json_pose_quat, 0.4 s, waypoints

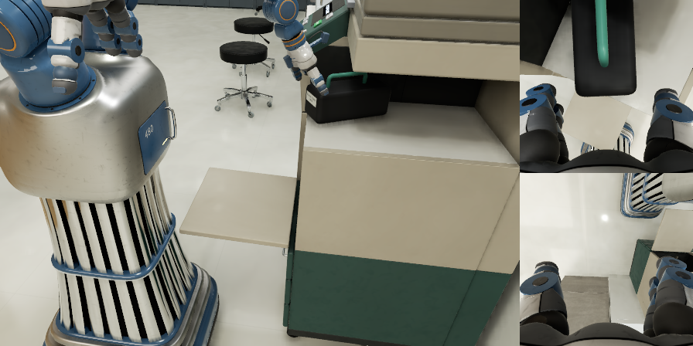R 300 -400 1188, 0 0 -100, 0 100 0, 115, tips 0 -72 116, 15 70 117, -15 70 117. L 555 237 953, 42 21 -88, 46 -89 0, 115, tips 0 72 116, 15 -71 117, -15 -70 117. Camera 565 -841 1330, -12 83 -54, 99 15 1
{"right": {"position": [0.300, -0.400, 1.188], "rotation": [0.000, 0.000, -1.000, 0.000], "gripper": 0.115, "thumb": [0.000, -0.072, 0.116], "index": [0.015, 0.070, 0.117], "middle": [-0.015, 0.070, 0.117]}, "left": {"position": [0.555, 0.237, 0.953], "rotation": [0.056, -0.943, -0.228, -0.235], "gripper": 0.115, "thumb": [0.000, 0.072, 0.116], "index": [0.015, -0.071, 0.117], "middle": [-0.015, -0.070, 0.117]}}

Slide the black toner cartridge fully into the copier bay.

{"left": {"position": [0.574, 0.246, 0.927], "rotation": [0.056, -0.943, -0.227, -0.236], "middle": [-0.016, -0.071, 0.118]}}
